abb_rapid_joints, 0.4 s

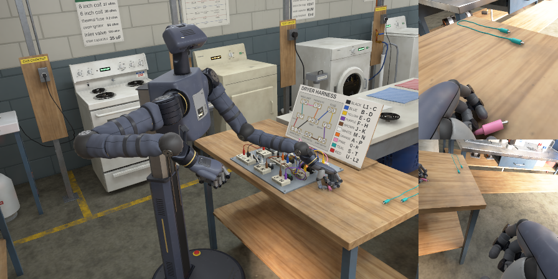R joints 99 121 -95 122 112 -60 -7, 319 -431 273, -6 34 -94, 98 17 0, 13, tips 17 27 107, 17 67 108, 7 43 74, -10 40 66, -21 40 59. L joints 29 9 -29 65 14 -42 54, 671 83 -11, 17 -48 -86, -95 -32 0, 14, tips 18 -27 106, 17 -67 108, 7 -44 74, -10 -40 67, -21 -39 59. Torso joints 820. Base. Camera 701 -1415 865, -34 86 -38, 94 33 -8
T_ROB_R: MoveAbsJ [99.2,120.8,-95.4,122.5,111.8,-60.3,-7.0], vmax, fine, tool0;
T_ROB_R: g_MoveTo 13.1;
T_ROB_R: Set_thumb [17.2,27.2,106.8];
T_ROB_R: Set_index [17.2,67.4,107.6];
T_ROB_R: Set_middle [6.7,43.1,74.1];
T_ROB_R: Set_ring [-9.8,39.9,65.8];
T_ROB_R: Set_little [-21.1,39.5,59.3];
T_ROB_L: MoveAbsJ [29.3,8.6,-28.8,65.4,13.7,-42.0,54.1], vmax, fine, tool0;
T_ROB_L: g_MoveTo 13.8;
T_ROB_L: Set_thumb [17.6,-26.8,106.1];
T_ROB_L: Set_index [17.2,-67.2,107.6];
T_ROB_L: Set_middle [6.6,-43.9,73.8];
T_ROB_L: Set_ring [-9.9,-40.0,66.7];
T_ROB_L: Set_little [-21.0,-39.4,59.4];
Set_torso [819.9];
Set_base [0.0,0.0,0.0];

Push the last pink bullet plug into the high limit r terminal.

T_ROB_R: g_MoveTo 13.2;
T_ROB_R: Set_thumb [16.9,26.9,106.2];
T_ROB_R: Set_index [17.2,67.3,107.5];
T_ROB_R: Set_middle [6.6,43.7,73.9];
T_ROB_R: Set_ring [-9.8,39.8,65.7];
T_ROB_R: Set_little [-20.9,39.6,59.3];
T_ROB_L: MoveAbsJ [29.3,8.6,-28.8,65.2,13.6,-41.9,54.0], vmax, fine, tool0;
T_ROB_L: g_MoveTo 6.3;
T_ROB_L: Set_thumb [17.7,-31.8,106.1];
T_ROB_L: Set_index [18.2,-62.2,107.6];
T_ROB_L: Set_middle [6.6,-43.8,73.5];
T_ROB_L: Set_ring [-9.9,-40.1,67.1];
T_ROB_L: Set_little [-20.8,-39.5,59.5];
